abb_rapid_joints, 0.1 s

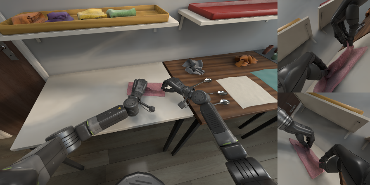R joints 37 21 -28 83 75 -35 -40, 626 -67 47, 43 48 -77, 55 53 64, 0, tips 17 38 126, 23 51 126, 9 51 127, -12 47 122, -28 49 109. L joints 43 22 -59 90 -38 -46 69, 641 61 39, 76 2 -66, -64 24 -73, 0, tips 14 -41 125, 20 -52 126, 5 -50 125, -12 -47 122, -28 -49 110. Torso joints 236. Base. Head 8 42. Camera 122 11 542, 67 10 -74, 14 -99 -1
T_ROB_R: MoveAbsJ [37.4,21.3,-27.6,82.5,74.6,-34.6,-40.3], vmax, fine, tool0;
T_ROB_R: g_MoveTo 0.0;
T_ROB_R: Set_thumb [16.8,38.0,125.8];
T_ROB_R: Set_index [23.1,51.0,125.9];
T_ROB_R: Set_middle [8.7,51.0,127.1];
T_ROB_R: Set_ring [-12.4,46.7,121.7];
T_ROB_R: Set_little [-28.1,49.0,108.7];
T_ROB_L: MoveAbsJ [42.9,22.0,-59.1,89.9,-37.7,-46.0,69.3], vmax, fine, tool0;
T_ROB_L: g_MoveTo 0.0;
T_ROB_L: Set_thumb [14.1,-40.6,125.0];
T_ROB_L: Set_index [20.3,-52.0,126.0];
T_ROB_L: Set_middle [5.1,-50.4,125.4];
T_ROB_L: Set_ring [-12.5,-46.9,121.5];
T_ROB_L: Set_little [-27.5,-49.3,109.6];
Set_torso [235.6];
Set_base [0.0,0.0,0.0];
Set_head [8.0,42.1];

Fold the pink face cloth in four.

T_ROB_R: MoveAbsJ [37.2,21.3,-27.6,82.6,74.7,-34.5,-40.4], vmax, fine, tool0;
T_ROB_R: Set_thumb [18.9,73.1,109.1];
T_ROB_R: Set_index [18.8,32.9,118.2];
T_ROB_R: Set_middle [5.2,38.9,120.2];
T_ROB_R: Set_ring [-12.4,46.6,121.7];
T_ROB_R: Set_little [-27.9,48.9,108.7];
T_ROB_L: MoveAbsJ [42.5,22.7,-58.9,90.9,-37.2,-45.6,69.5], vmax, fine, tool0;
T_ROB_L: Set_thumb [19.0,-73.4,108.9];
T_ROB_L: Set_index [19.4,-32.4,117.0];
T_ROB_L: Set_middle [5.1,-41.8,121.1];
T_ROB_L: Set_ring [-12.5,-46.8,121.5];
Set_head [8.2,42.0];
